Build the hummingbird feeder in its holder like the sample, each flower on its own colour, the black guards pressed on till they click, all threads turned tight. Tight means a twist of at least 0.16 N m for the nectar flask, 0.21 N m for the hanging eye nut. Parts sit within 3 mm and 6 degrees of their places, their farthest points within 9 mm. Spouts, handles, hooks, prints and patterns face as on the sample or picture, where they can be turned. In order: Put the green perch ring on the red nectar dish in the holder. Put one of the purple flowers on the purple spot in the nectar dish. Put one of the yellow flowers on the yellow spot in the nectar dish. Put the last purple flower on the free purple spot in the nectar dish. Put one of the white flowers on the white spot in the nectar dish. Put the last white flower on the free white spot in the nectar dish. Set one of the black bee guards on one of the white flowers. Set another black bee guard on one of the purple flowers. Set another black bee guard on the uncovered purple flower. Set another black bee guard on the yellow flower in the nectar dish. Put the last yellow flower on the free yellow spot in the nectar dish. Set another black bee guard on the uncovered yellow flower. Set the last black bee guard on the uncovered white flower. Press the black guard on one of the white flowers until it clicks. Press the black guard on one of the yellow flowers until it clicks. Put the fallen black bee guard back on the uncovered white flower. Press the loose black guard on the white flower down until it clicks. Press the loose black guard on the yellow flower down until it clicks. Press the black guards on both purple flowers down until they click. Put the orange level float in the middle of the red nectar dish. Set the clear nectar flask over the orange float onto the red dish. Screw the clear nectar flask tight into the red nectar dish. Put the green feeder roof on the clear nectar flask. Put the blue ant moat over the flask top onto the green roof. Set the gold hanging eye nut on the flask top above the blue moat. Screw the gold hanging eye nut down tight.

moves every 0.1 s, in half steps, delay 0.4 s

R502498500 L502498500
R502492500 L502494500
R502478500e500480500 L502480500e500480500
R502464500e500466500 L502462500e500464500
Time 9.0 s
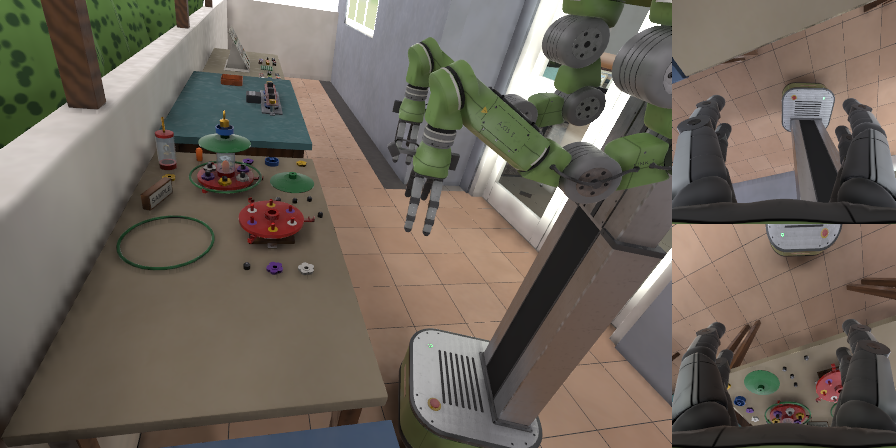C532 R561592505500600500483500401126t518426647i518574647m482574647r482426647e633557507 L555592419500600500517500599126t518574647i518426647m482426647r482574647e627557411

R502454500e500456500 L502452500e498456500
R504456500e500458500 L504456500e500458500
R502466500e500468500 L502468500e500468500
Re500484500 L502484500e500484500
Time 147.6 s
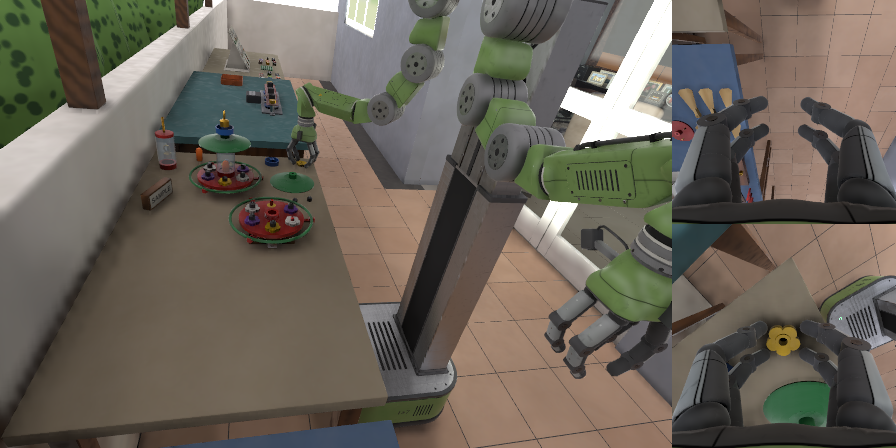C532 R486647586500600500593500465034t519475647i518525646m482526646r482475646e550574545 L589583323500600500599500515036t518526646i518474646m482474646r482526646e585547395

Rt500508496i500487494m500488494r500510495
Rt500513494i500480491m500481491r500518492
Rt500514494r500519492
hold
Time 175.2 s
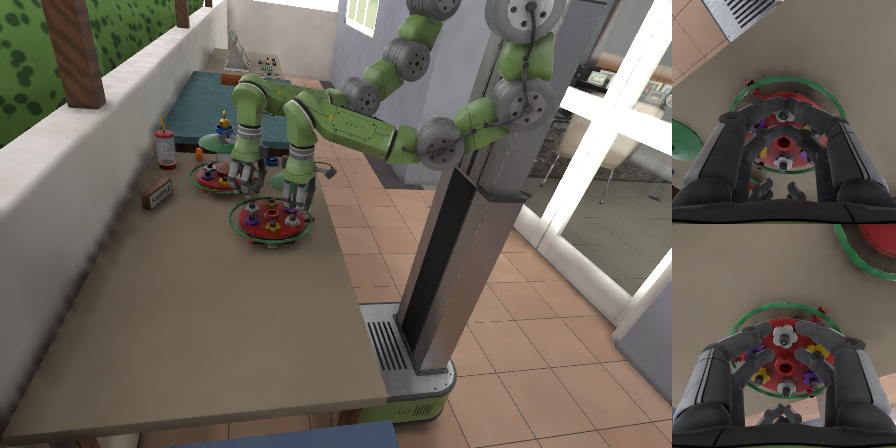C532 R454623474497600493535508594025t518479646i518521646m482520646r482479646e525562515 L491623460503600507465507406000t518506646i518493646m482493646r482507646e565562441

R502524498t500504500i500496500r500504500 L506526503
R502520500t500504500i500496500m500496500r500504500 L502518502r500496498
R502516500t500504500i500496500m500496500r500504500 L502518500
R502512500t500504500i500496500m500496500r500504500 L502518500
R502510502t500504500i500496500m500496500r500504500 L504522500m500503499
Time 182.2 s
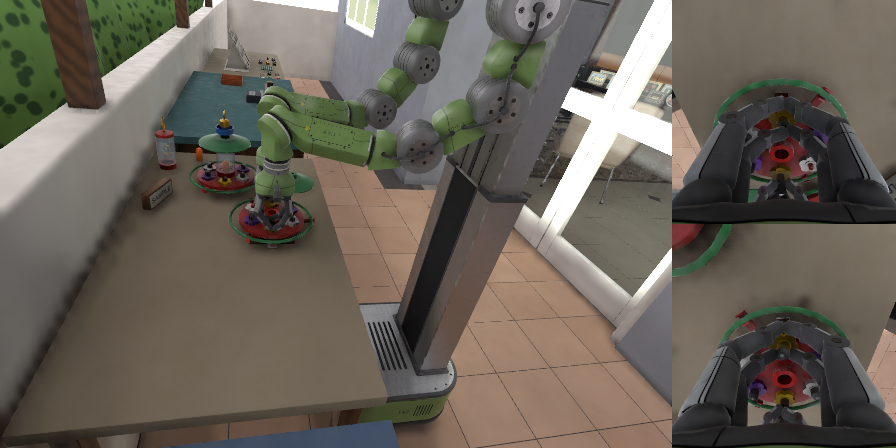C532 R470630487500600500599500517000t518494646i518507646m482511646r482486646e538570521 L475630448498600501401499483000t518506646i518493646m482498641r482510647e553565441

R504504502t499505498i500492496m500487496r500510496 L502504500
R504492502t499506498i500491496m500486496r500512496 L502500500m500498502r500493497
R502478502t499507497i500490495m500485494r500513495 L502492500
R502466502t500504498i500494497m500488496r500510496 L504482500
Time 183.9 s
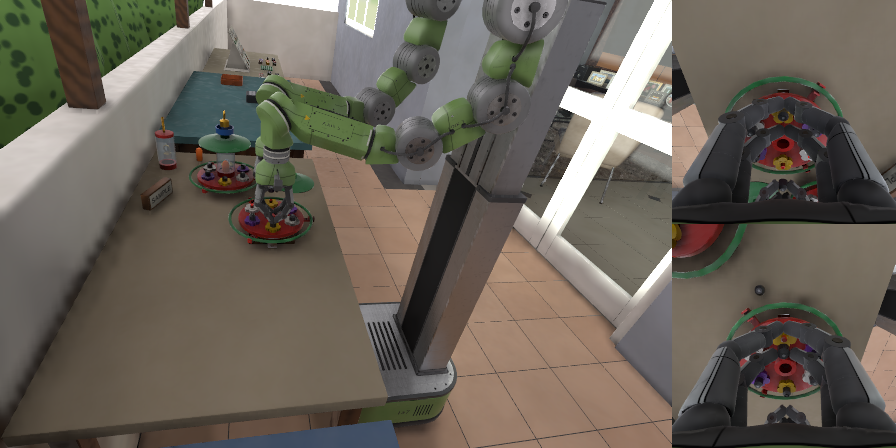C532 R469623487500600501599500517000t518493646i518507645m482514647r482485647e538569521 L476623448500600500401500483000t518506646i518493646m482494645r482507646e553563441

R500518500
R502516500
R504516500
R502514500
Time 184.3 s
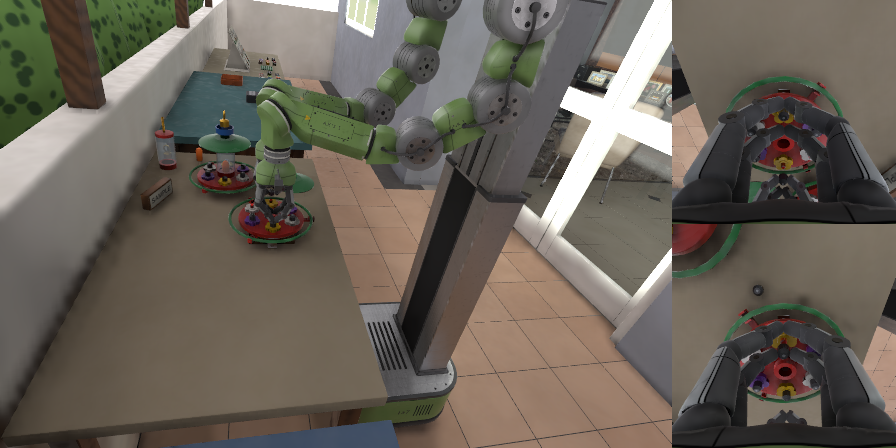C532 R469626487501600500599500517000t518493646i518507645m482514647r482485647e538569522 L476623448500600500401500483000t518506646i518493646m482494645r482507646e553563441

hold
R502502502
hold
hold
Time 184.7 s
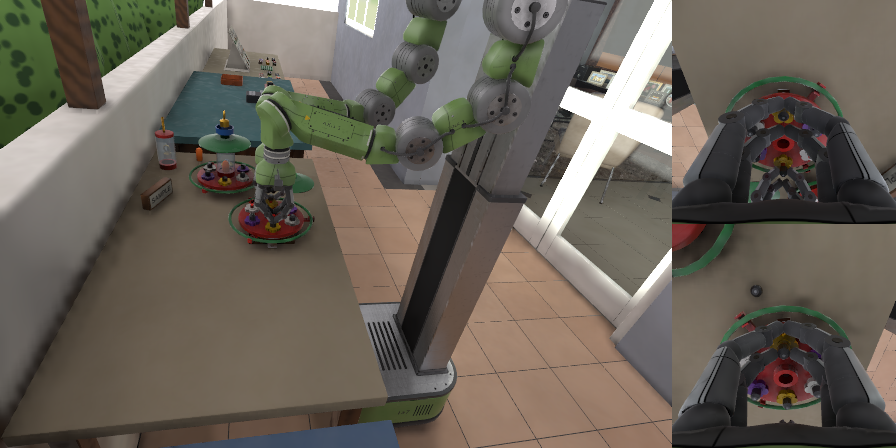C532 R469630487500600500599500517000t518493646i518507645m482514647r482485647e538570522 L476623448500600500401500483000t518506646i518493646m482494645r482507646e553563441

L506498505500490500500
R502500500t500498500i500501500m500496498r500503499 L511498509500480500500
Rt500491501i500509501m500503499r500498500 L515500512500470498500
Rt500486501i500514501m500507499r500494500 L519500514500466498500
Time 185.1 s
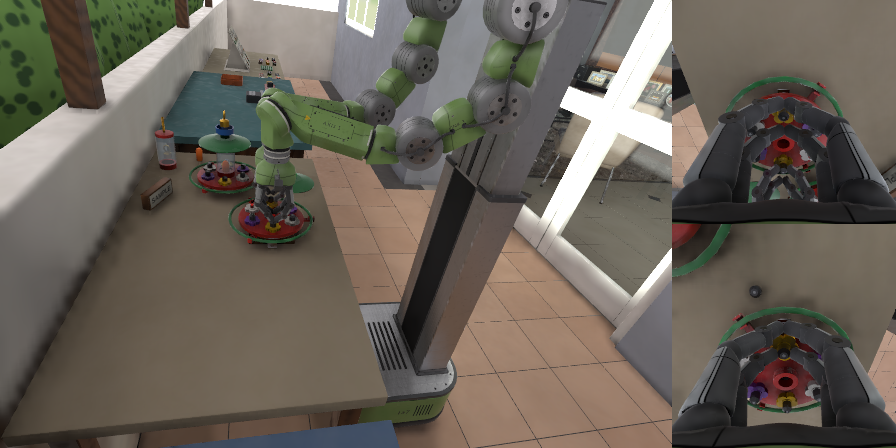C532 R469631487500600500599500517000t518493646i518507645m482514647r482485647e538570522 L476623448500600500401500483000t518506646i518493646m482494645r482507646e553563441

R502492502i500513501m500508500r500494500 L524500519500464498500
R502480500 L526498521500464498500
R502470500m500503500 L528498521502464498500
R502464500500502500500 L528498521502464498500e516504502
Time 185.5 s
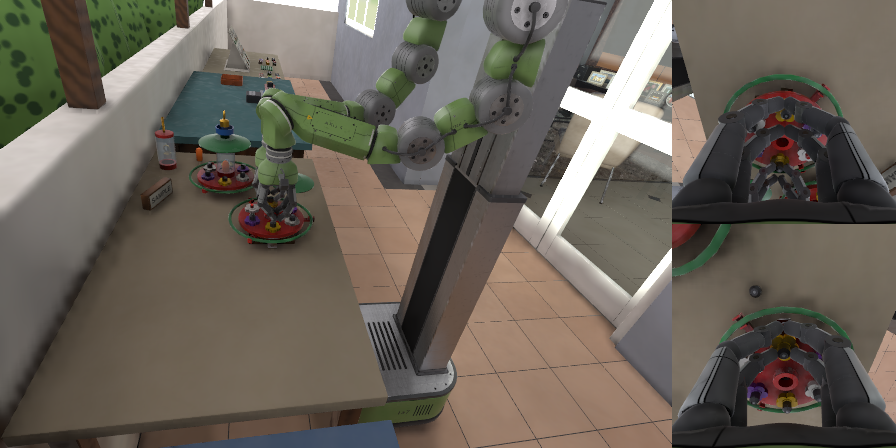C532 R469631487500600500599500517002t518490646i518508646m482514647r482484647e538570522 L478623449500600500404500471000t518506646i518493646m482494645r482507646e554563441

R504462504500512500500 L526500521502464498500e516506502
R503460506500522500500 L524500519502464496500
R503456510500532500500 L522500516502464496500
R503448510500536500500 L521500514502464498500
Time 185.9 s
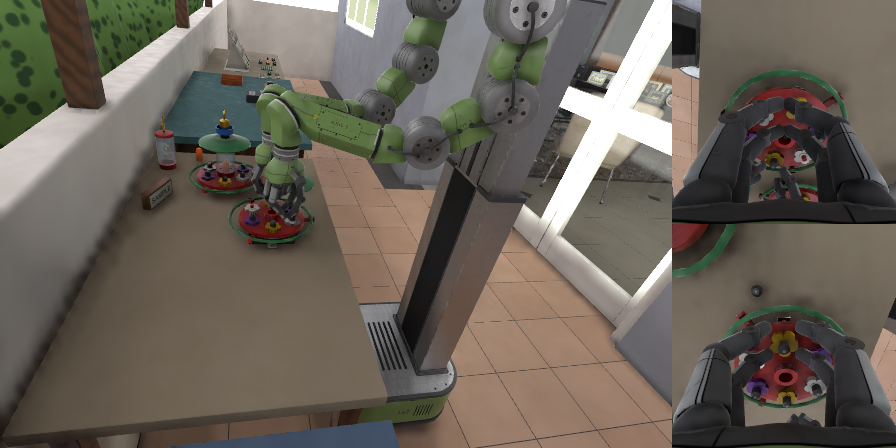C532 R469628487500600500599500517026t518479647i518521647m482522647r482479647e538570522 L482623453502600501415502447000t518506646i518493646m482494645r482507646e558563442

R505442513500540500500 L517498514502464498500
R505440513500540498500 L515500512502464498500
R507440513500540498500 L513498509502464498500
R505438513502538500500 L511500507502464498500
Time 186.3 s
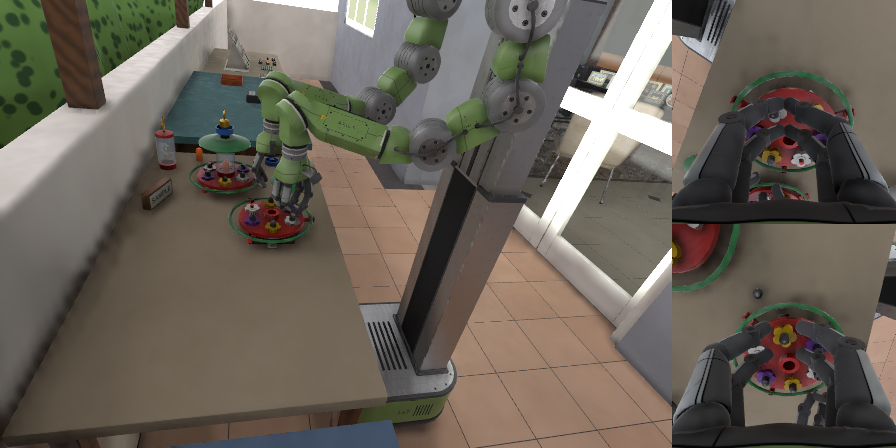C532 R469620488500600499600500503027t518479647i518521647m482522646r482478647e538568522 L487623457503600503431504427000t518506646i518493646m482494645r482507646e561563442

R504440515502538500500 L508498505502470500500
R504438515500540498500 L508500503502480500500
R506440515500540498500 L506500503500490500500
R506440517500538500500
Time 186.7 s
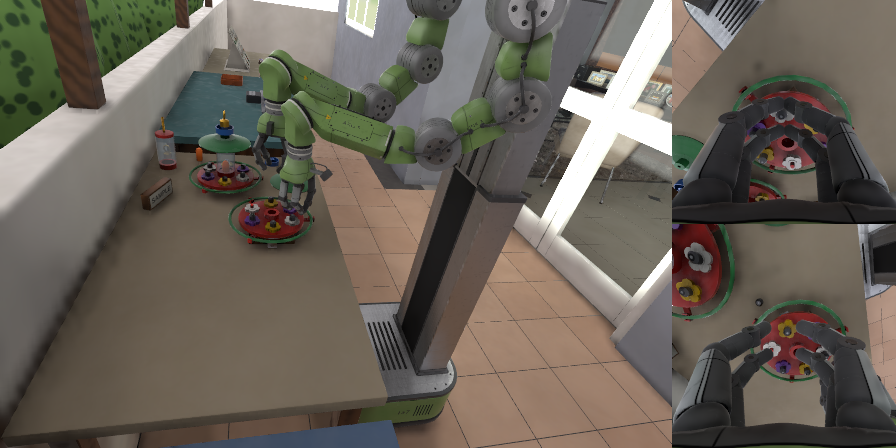C532 R470608490500600499597500475027t518479647i518521647m482522646r482478647e538566523 L490623459503600505452506412000t518506646i518493646m482494645r482507646e564563442

R506440519500538500500
R508442523500540498500
R509446529500540498500
R508452535500538500500
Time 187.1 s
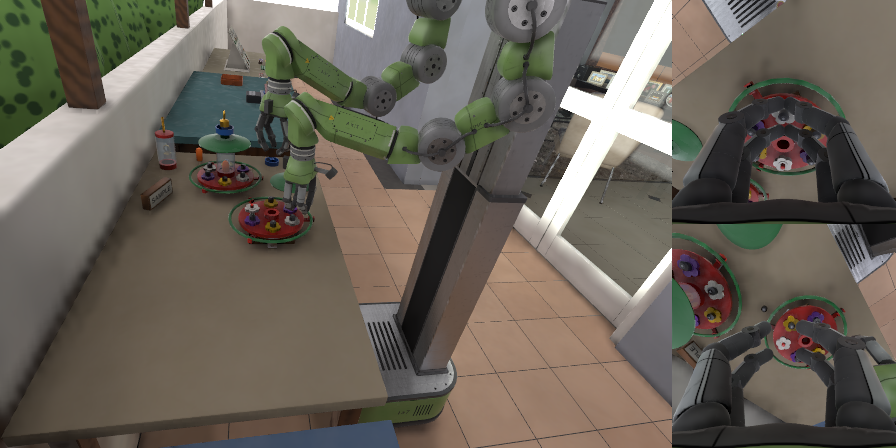C532 R471594494500600500584500446027t518479647i518521647m482522646r482478647e537558523 L491623460503600506467507406000t518506646i518493646m482494645r482507646e565562441

R498470540502538500500e507462513 Le498502500
R484490538502540500500e493476509
R470512521500540500500e478494502
R462526500500540500500e468506495
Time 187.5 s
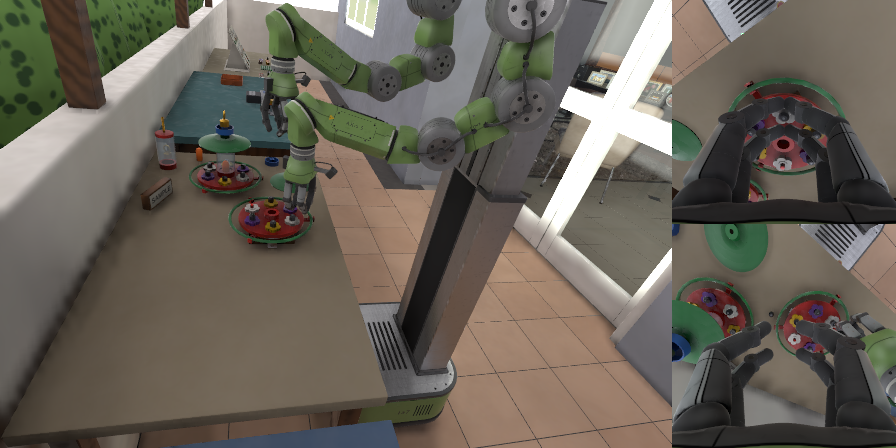C532 R472583499500600499566500425027t518479647i518521647m482522646r482478647e540547526 L491623460503600506467507406000t518506646i518493646m482494645r482507646e565562441

R465542490500538500500e475512491
R473550489500538502500
R483556492500540502500
R487556495500540502500
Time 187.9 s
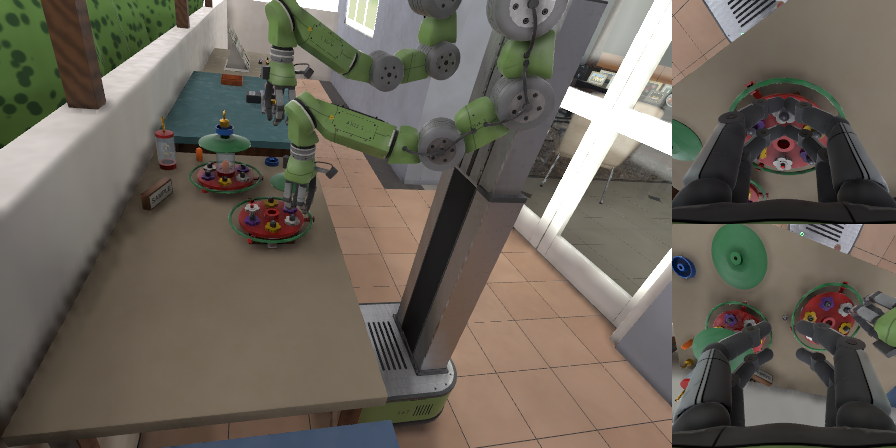C532 R469581505500600500545500411027t518479647i518521647m482522646r482478647e538544527 L491623460502600506467507406000t518506646i518493646m482494645r482507646e565563441

R488558497500540502500
R488560497500540502500
R488560497500540502500
R490560497500538500500
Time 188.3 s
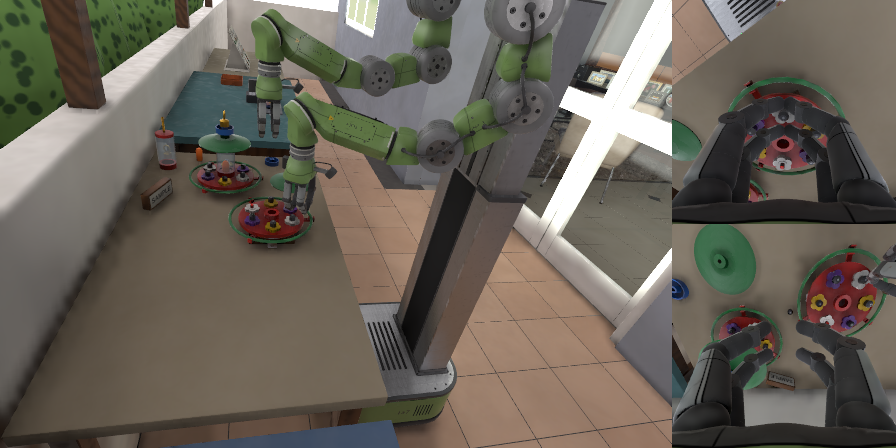C532 R462591503500600500518500402027t518479647i518521647m482522646r482478647e533549525 L491623460502600506467507406000t518506646i518493646m482494645r482507646e565564441

R490560497500538500500
R492558497500540502500
R492554497500540502500
R492552497500540502500
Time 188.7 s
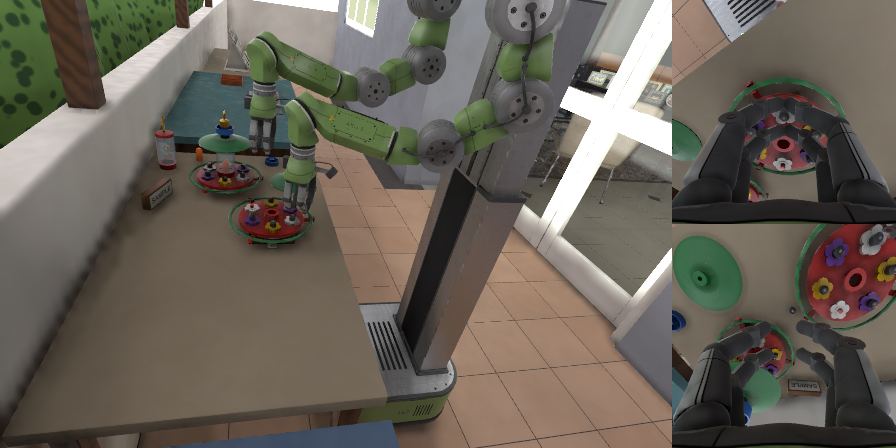C532 R459605502500600500487500401027t518479647i518521647m482522646r482478647e531558525 L491623460502600506467507406000t518506646i518493646m482494645r482507646e565564441

R492548497500540502500
R494542497500540502500
R496536498500540502500
R496530500498538502500
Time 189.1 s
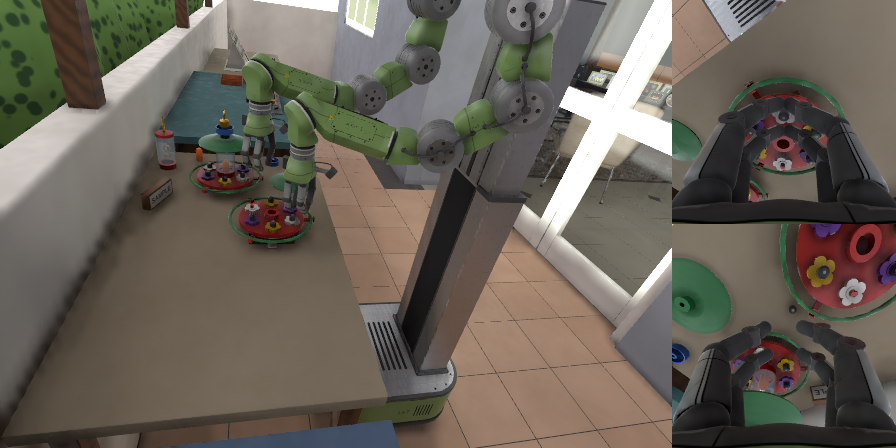C532 R457616502500600500463501407027t518479647i518521647m482522646r482478647e530562525 L491623460502600506467507406000t518506646i518493646m482494645r482507646e565564441

R498526500498540500500
R498518500500538500500
R498514500500532500500
R500510498500522502500
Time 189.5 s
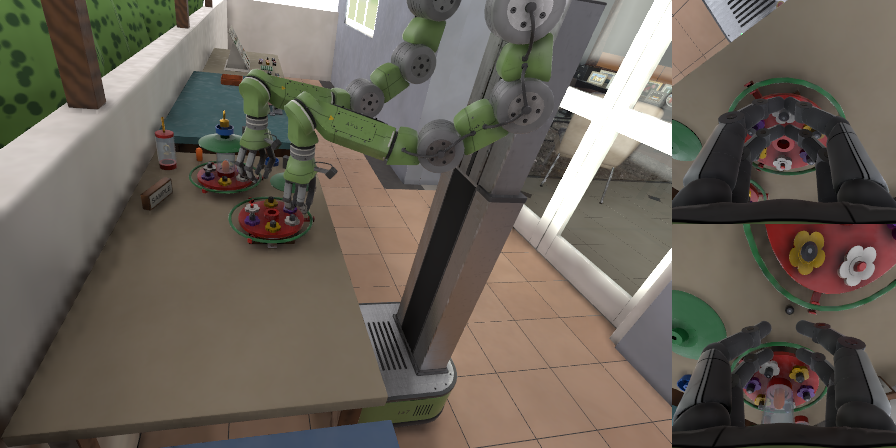C532 R455625501500600501438501421027t518479647i518521647m482522646r482478647e529564524 L491623460502600506467507406000t518506646i518493646m482494645r482507646e565564441

R500504500500512502500
hold
R502498500
hold
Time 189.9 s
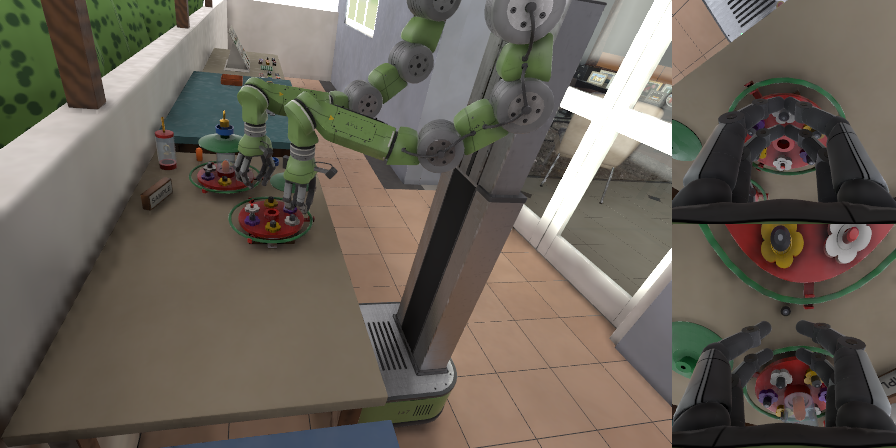C532 R455630501501600500420501440027t518479647i518521647m482522646r482478647e528565524 L491623460502600506467507406000t518506646i518493646m482494645r482507646e565564441

hold
hold
hold
R502498498
hold
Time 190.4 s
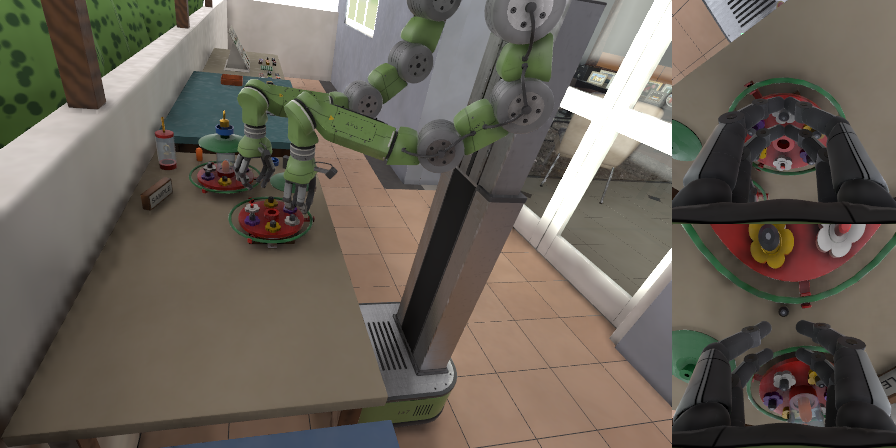C532 R454631501500600500417500444027t518479647i518521647m482522646r482478647e528566524 L491623460503600506467507406000t518506646i518493646m482494645r482507646e565564441

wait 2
R502508500500494500500
R502520500500490500500
R502534500500492500500
R502544498
R502550500
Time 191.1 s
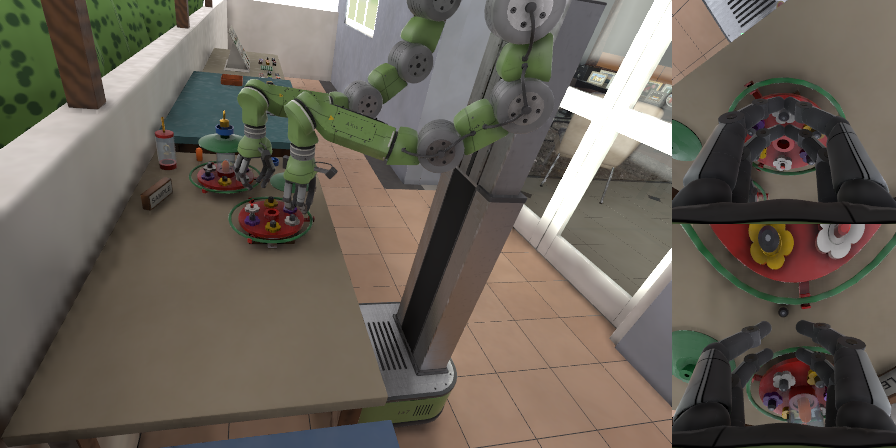C532 R454631501500600500417500444027t518479647i518521647m482522646r482478647e528566524 L491623460503600506467507406000t518506646i518493646m482494645r482507646e565564441

R502550500
R500540500
R504530500 Lt500497499
R502514500
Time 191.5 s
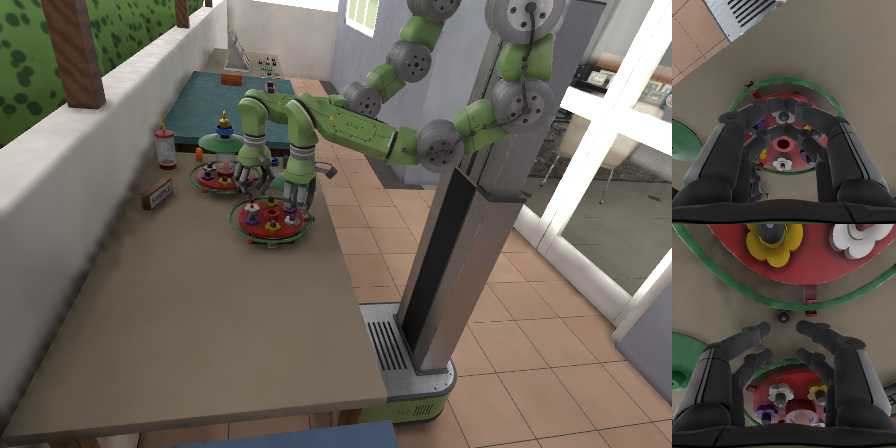C532 R454639501500600500420500440027t518479647i518521647m482522646r482478647e528566524 L491623460502600506467507406000t518506646i518493646m482494645r482507646e565564441

hold
hold
hold
R502500500t500506500i500494500m500495500r500506500
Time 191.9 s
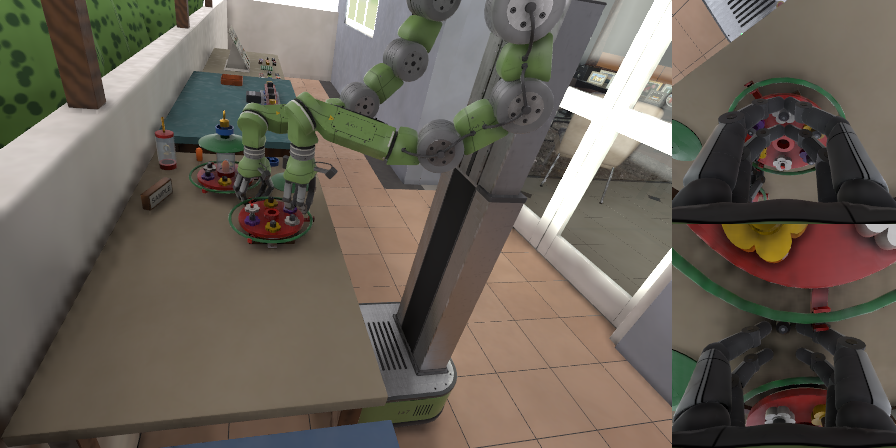C532 R454647501500600500420500440026t518479647i518521647m482522646r482478647e526567523 L491623460503600506467507406000t518506646i518493646m482494645r482507646e565564441

Ri500490500m500489500r500511500
R502502500t500506500i500495500r500505500 Lt500498499
Rt500506500i500495500m500495500r500506500
Rt500503499i500496499m500498499r500503499
R502502500t500507497i500489496m500493497r500510496
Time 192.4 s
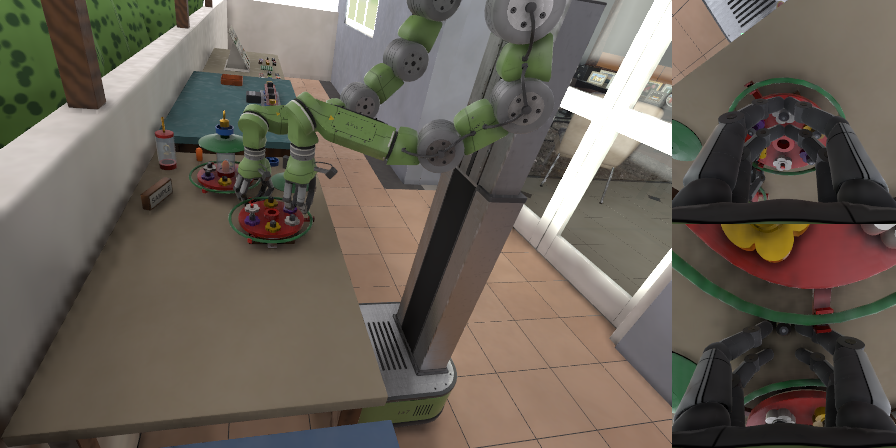C532 R454647501500600500420500440021t518482647i518519647m482520646r482480647e526567523 L491623460503600506467507406000t518506646i518493646m482494645r482507646e565564441

Rt500511495i500482492m500486494r500515493
Rt500512494i500481491m500486493r500515493
Rt500513495i500480492m500489495r500511495
R502498500i500481492
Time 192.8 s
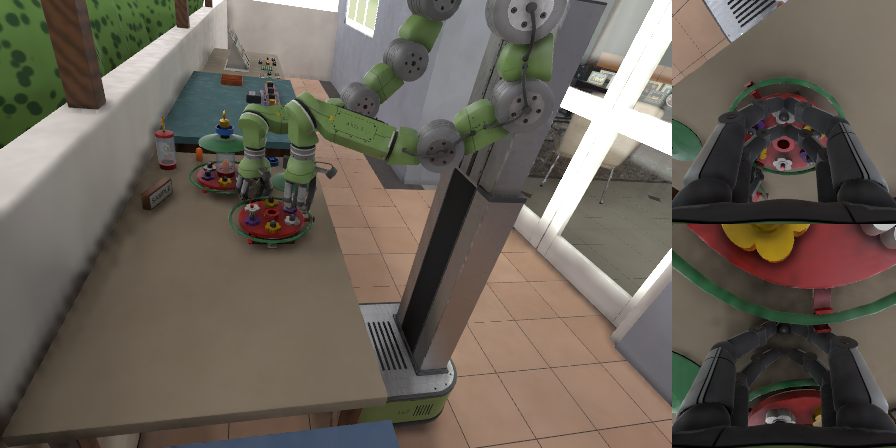C532 R454647501500600500420500440014t518485647i518515647m482512646r482488646e526567523 L491623460502600506467507406000t518506646i518493646m482494645r482507646e565564441

R502492500t500511495i500483493m500492496r500509496
R502482500t500510496i500485494m500493497r500507497
R502470500t500506498i500490497m500499500r500501500
R502462500i500491497
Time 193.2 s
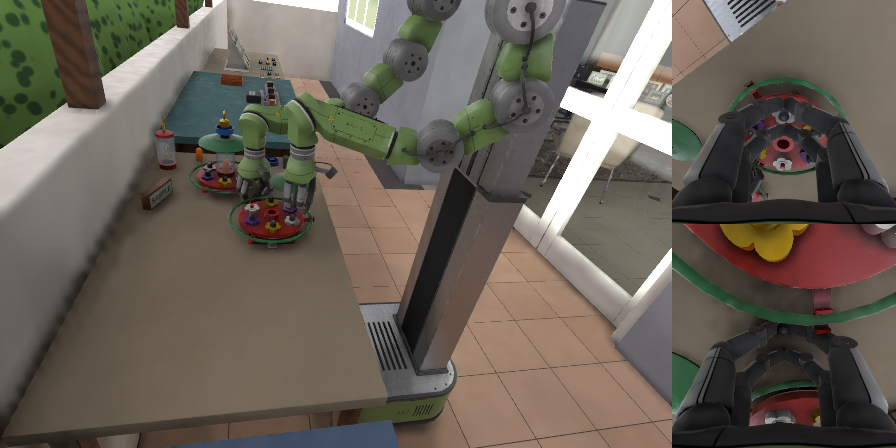C532 R454647501500600500420500440011t518486646i518513646m482506644r482495643e526567523 L491623460503600506467507406000t518506646i518493646m482494645r482507646e565564441

R502454500r500501500
R502448500
R502442500t500507497i500490496r500502499
R502440500500498498500t500508497i500488495m500496498r500504498
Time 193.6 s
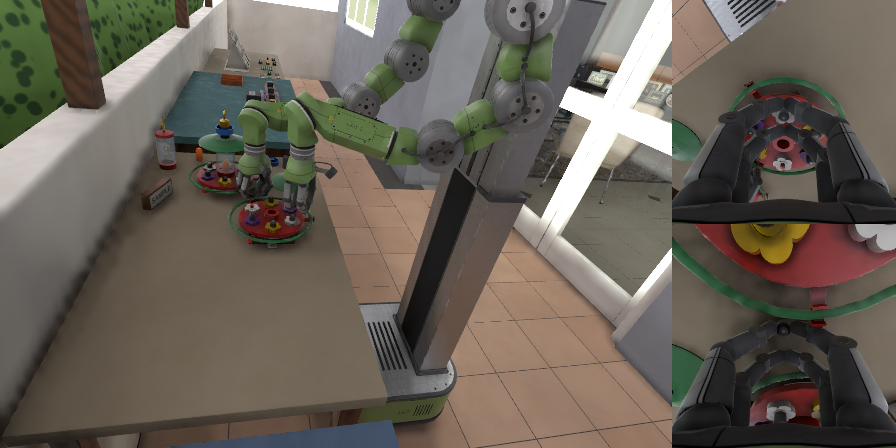C532 R454642501500600500420500440012t518486647i518514647m482507644r482494644e527567524 L491623460503600506467507406000t518506646i518493646m482494645r482507646e565564441

R502446500500490498500t500510496i500486494m500494497r500506497
R500454498500480500500t500511496i500484494m500492497r500508497
R501456488500472500500t500512495i500483493m500491496r500509496
R501454474500466500500t500508497i500488496m500496499r500504499
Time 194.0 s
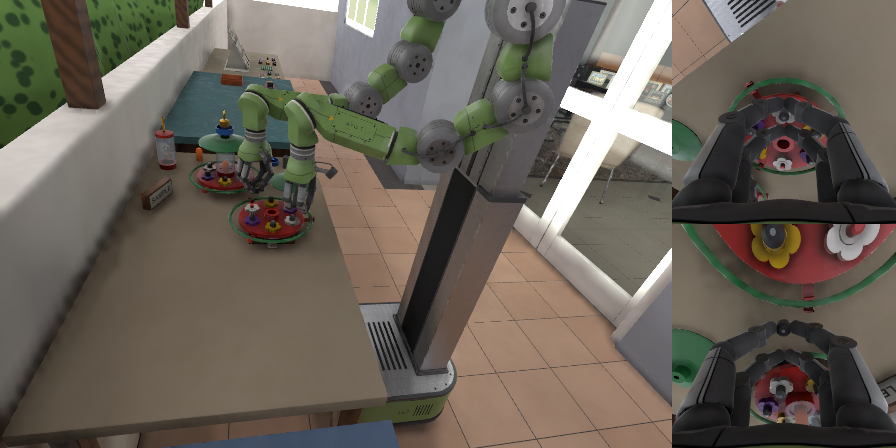C532 R454632501500600500420500440012t518486647i518514647m482507644r482494644e528566524 L491623460503600506467507406000t518506646i518493646m482494645r482507646e565564441

R501468456502464500500t500506498i500491497m500499500r500501500
R502484442502464500500
R501494436500464498500
R501498438500464498500
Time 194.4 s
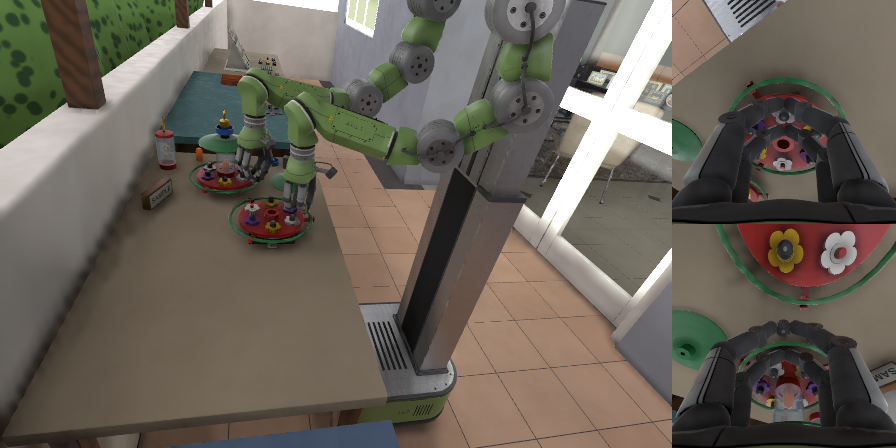C532 R454621498500600500432499426012t518486647i518514646m482507644r482494644e528563523 L491623460503600506467507406000t518506646i518493646m482494645r482507646e565564441

R500500444500464500500
R501498450498464502500
R503498456498464500500
R502498462500464500500
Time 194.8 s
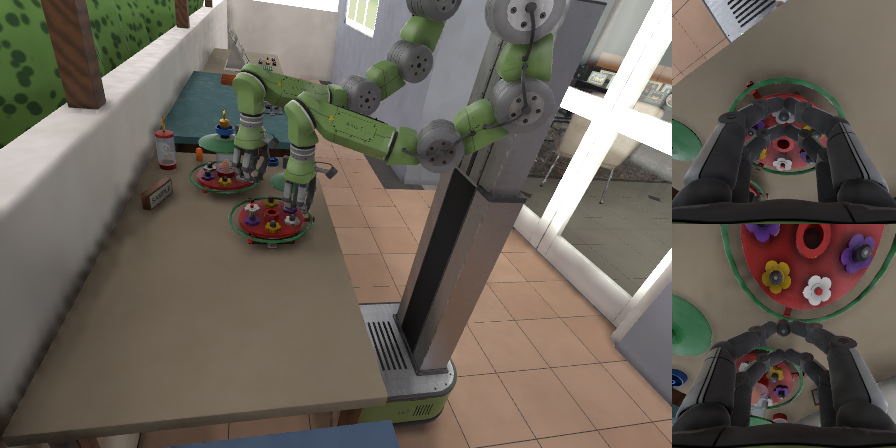C532 R454619488500600500451501413012t518486647i518514647m482507645r482494644e525561519 L491623460502600506467507406000t518506646i518493646m482494645r482507646e565564441

R501498470500464500500
R501498476498464502500
R502498482498470502500
R503498488500480500500
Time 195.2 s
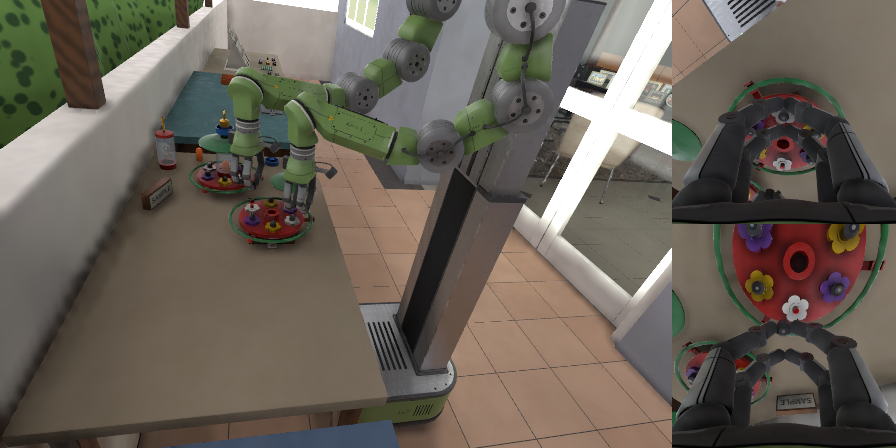C532 R454620477501600501475501403012t518486647i518514647m482507645r482494644e523559514 L491623460502600506467507406000t518506646i518493646m482494645r482507646e565564441

R502498496500490500500
R502498500500496500500
hold
hold
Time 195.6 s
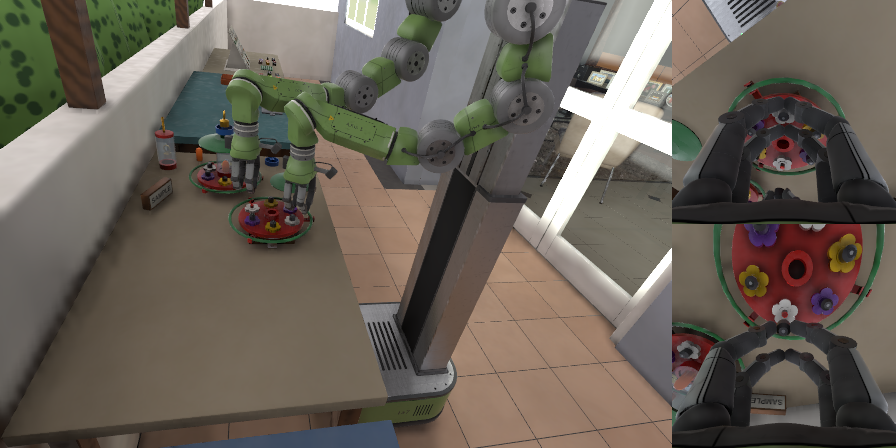C532 R454619473500600500497500400012t518486647i518514647m482507645r482494644e521557511 L491623460503600506467507406000t518506646i518493646m482494645r482507646e565564441

R502516500
R502534500
R502544502
R500542500
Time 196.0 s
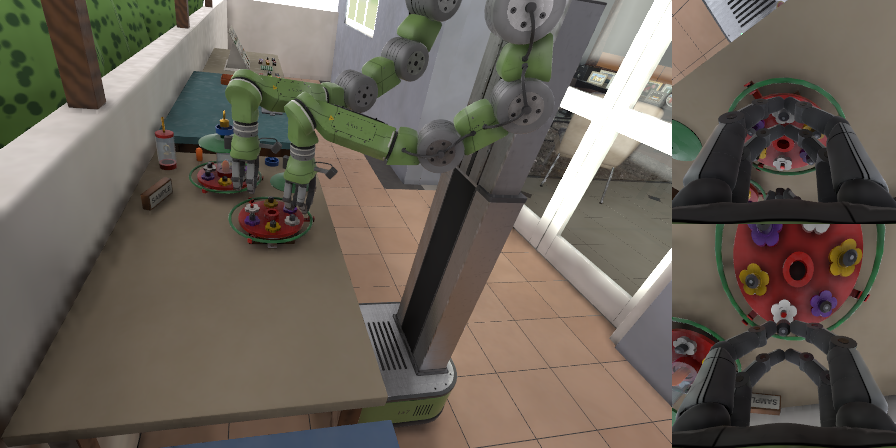C532 R454619472500600500501500400012t518486647i518514647m482507645r482494644e521557510 L491623460503600506467507406000t518506646i518493646m482494645r482507646e565564441

R502532502498500500500
R502520500t500507497i500490496m500497498
R504514502i500491497m500498499
R502512500
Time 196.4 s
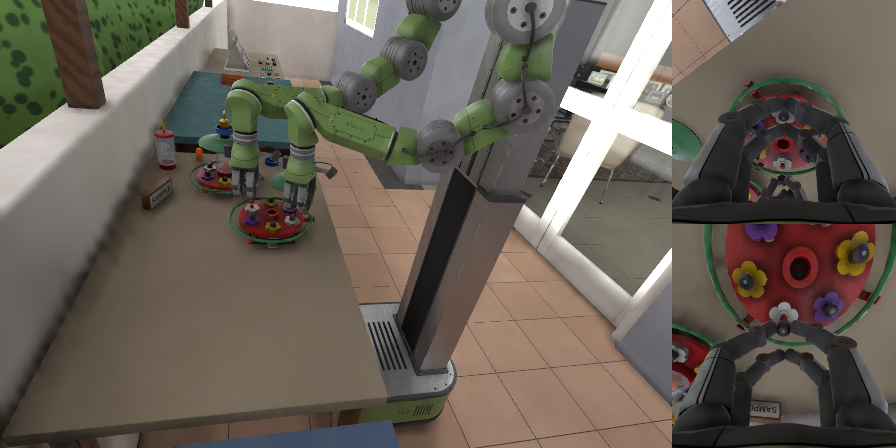C532 R454626472500600501500501400012t518486647i518514647m482507645r482494644e521557510 L491623460502600506467507406000t518506646i518493646m482494645r482507646e565564441

hold
R502502500t500506498
hold
hold
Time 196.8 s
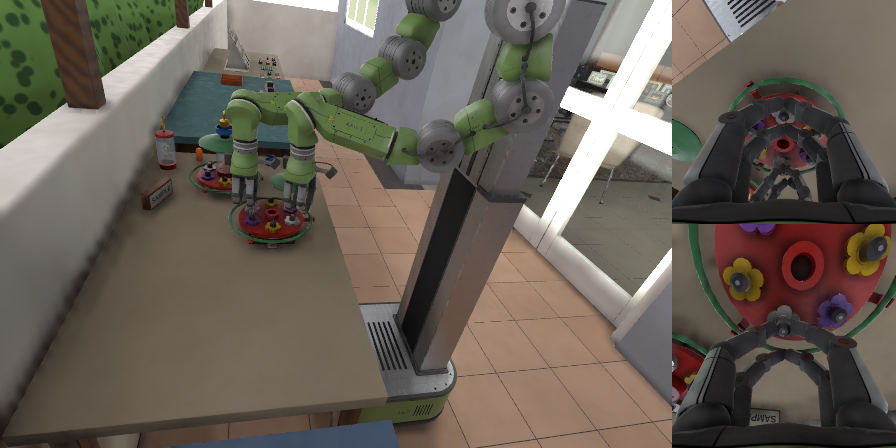C532 R454631472500600500501500400012t518486647i518514647m482507644r482494644e520558510 L491623460502600506467507406000t518506646i518493646m482494645r482507646e565564441

Rt500505498i500493497m500499499r500501499
Rt500502500i500498500r500501500
R502502502t500499500i500501500m500501500r500499500
R502500502t500499500i500501500m500501500
R502492500t500498500i500502500m500502501r500498500
R502482500t500497500i500502500m500503500r500497500
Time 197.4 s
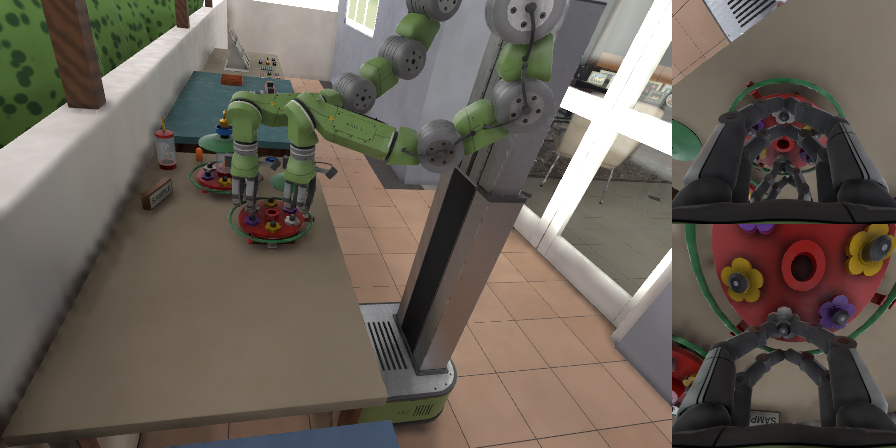C532 R454632472500600500501500400014t518485647i518515647m482508644r482493645e520558510 L491623460503600506467507406000t518506646i518493646m482494645r482507646e565564441

R502470500t500495500i500505500m500508501r500492501
R502466502m500509501r500489501
R502474500m500509501r500490501
Rm500506501r500493501
R502498500
hold
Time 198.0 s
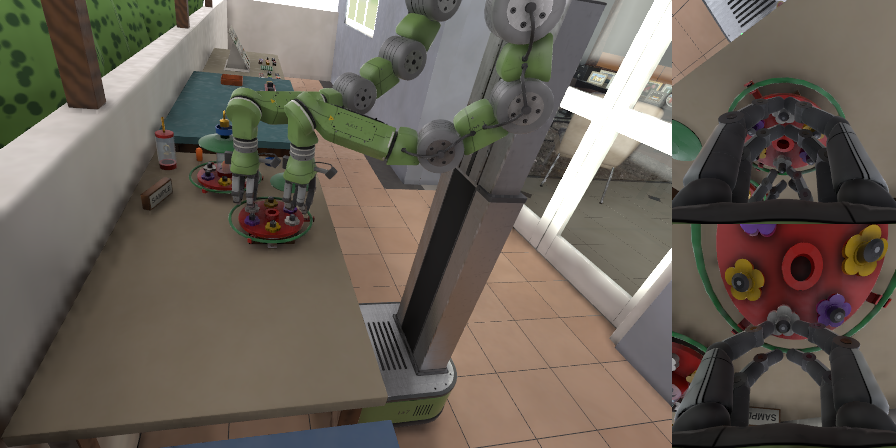C532 R454629472500600500500500400020t518481647i518517647m482511645r482490645e521558510 L491623460503600506467507406000t518506646i518493646m482494645r482507646e565564441

hold
hold
R502498502500488500500t500506499i500494499m500496500r500504500
R502498502500476500500
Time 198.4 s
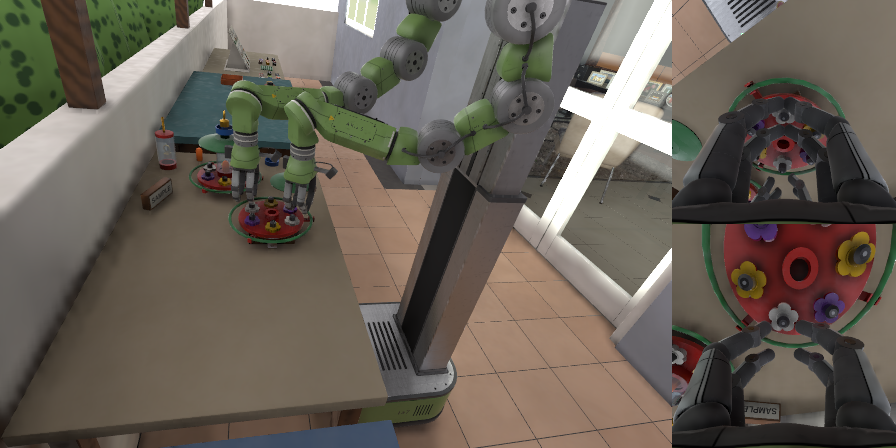C532 R454626472500600500500500400026t518479647i518521647m482520646r482480646e521558510 L491623460502600506467507406000t518506646i518493646m482494645r482507646e565564441

R502498502502468500500t500506499i500494499m500496500
R504496502502462502500t500505500i500495500m500496500r500504500
R502496500500460502500i500496500m500496500r500504500
R502496500500460500500t500504500i500496500m500496500r500504500
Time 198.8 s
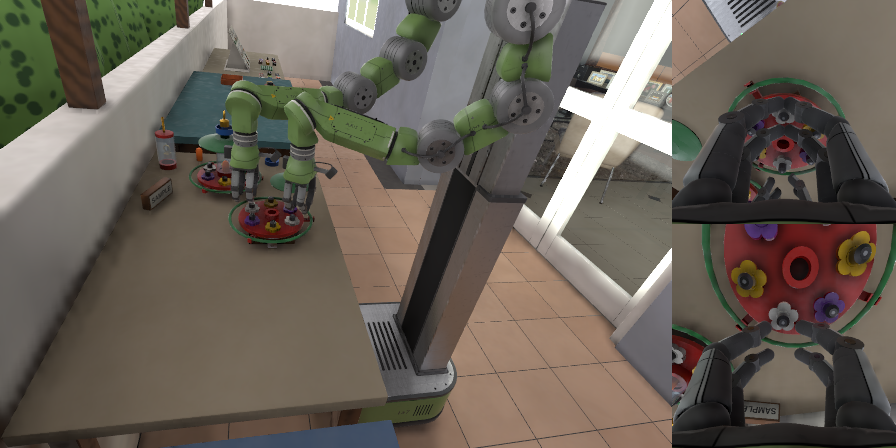C532 R453626472500600500503500400024t518480647i518520647m482520646r482480646e521558510 L491623460503600506467507406000t518506646i518493646m482494645r482507646e565564441

R502496502502460500500t500504500i500495500m500496500r500504500e496490498
R502496502502458500500t500504500m500496500r500504500
R504498502500458500500t500504500i500495500m500496500r500504500
R504498502500460500500t500504500i500495500m500495500r500504500
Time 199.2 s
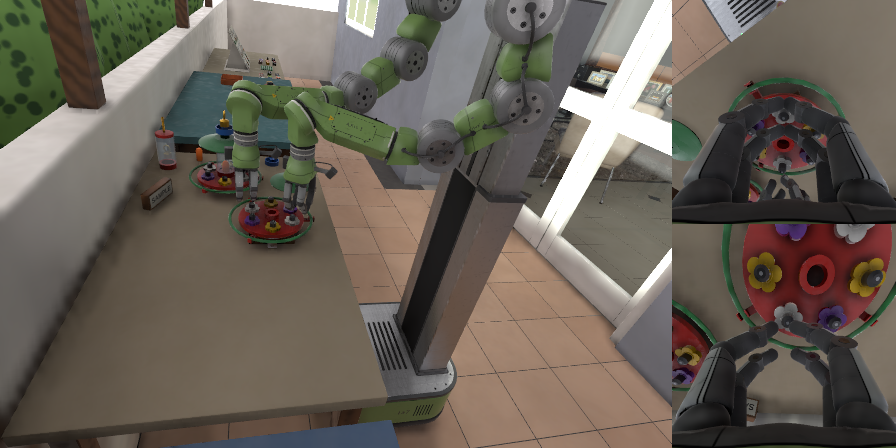C532 R454625472500600500528500404010t518487646i518513646m482515646r482485646e521558510 L491623460503600506467507406000t518506646i518493646m482494645r482507646e565564441

R502496502500460502500t500504500m500495500r500504500
R502496502502460502500m500495500r500504500
R504498502502460500500t500501500i500498499m500499500r500502500
R504498502500460500500t500505498i500492497m500495498r500505498
